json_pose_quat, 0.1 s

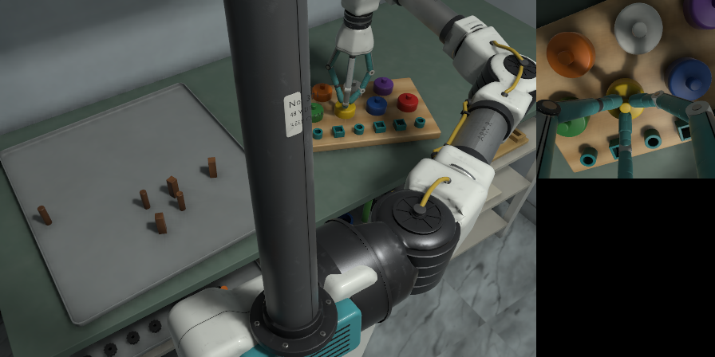R 581 -502 60, -3 2 -100, -94 -34 2, 10, tips 0 -11 200, 9 5 200, -11 6 200. Base. Camera -164 134 836, 59 -33 -74, -49 -87 0
{"arm": {"position": [0.581, -0.502, 0.060], "rotation": [0.002, -0.818, 0.574, 0.019], "gripper": 0.010, "thumb": [0.000, -0.011, 0.200], "index": [0.009, 0.005, 0.200], "middle": [-0.011, 0.006, 0.200]}, "base": [0.000, 0.000, 0.000]}

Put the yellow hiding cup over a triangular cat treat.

{"arm": {"position": [0.580, -0.502, 0.059], "gripper": 0.012, "thumb": [0.000, -0.011, 0.199], "index": [0.010, 0.006, 0.199], "middle": [-0.011, 0.007, 0.200]}}
